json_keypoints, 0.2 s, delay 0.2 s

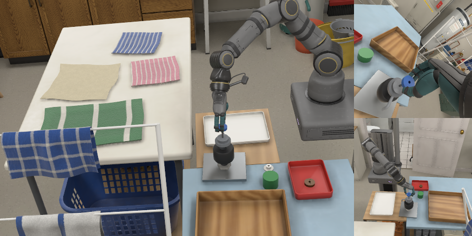R 462 310 190, 0 0 -100, 22 97 0, 27, tips 13 17 105, 17 57 105, 3 56 105. Base. Camera 467 1647 1221, 8 -80 -59, -99 -3 -10
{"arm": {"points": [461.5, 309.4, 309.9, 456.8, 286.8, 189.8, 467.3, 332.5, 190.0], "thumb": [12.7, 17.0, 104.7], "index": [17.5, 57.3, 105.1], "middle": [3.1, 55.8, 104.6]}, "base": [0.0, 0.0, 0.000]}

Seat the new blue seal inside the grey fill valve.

{"arm": {"points": [462.3, 309.9, 296.4, 459.3, 294.7, 176.4, 466.4, 325.5, 176.5], "thumb": [12.7, 27.0, 102.8], "index": [17.4, 51.3, 104.1], "middle": [4.1, 51.8, 103.6]}, "base": [0.1, 0.0, 0.000]}
